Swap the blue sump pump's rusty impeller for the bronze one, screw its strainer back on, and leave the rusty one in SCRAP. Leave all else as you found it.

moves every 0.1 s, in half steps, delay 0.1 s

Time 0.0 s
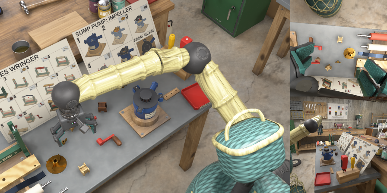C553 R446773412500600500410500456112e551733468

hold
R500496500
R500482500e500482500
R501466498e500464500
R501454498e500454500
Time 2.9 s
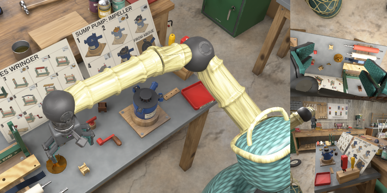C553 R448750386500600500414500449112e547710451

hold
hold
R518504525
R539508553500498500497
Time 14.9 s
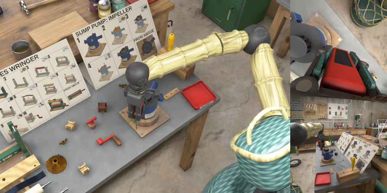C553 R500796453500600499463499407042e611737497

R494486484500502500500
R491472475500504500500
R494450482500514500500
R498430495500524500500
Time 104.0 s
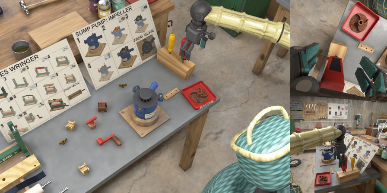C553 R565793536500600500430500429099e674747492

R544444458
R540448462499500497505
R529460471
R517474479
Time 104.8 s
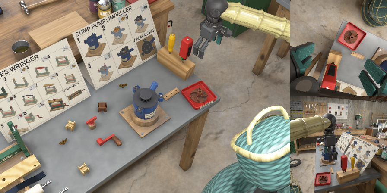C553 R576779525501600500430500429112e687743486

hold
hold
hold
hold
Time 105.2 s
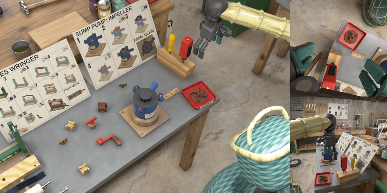C553 R576779525501600500430500429112e687743486

hold
hold
hold
hold
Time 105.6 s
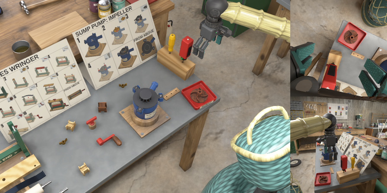C553 R576779525501600500430500429112e687743486

done
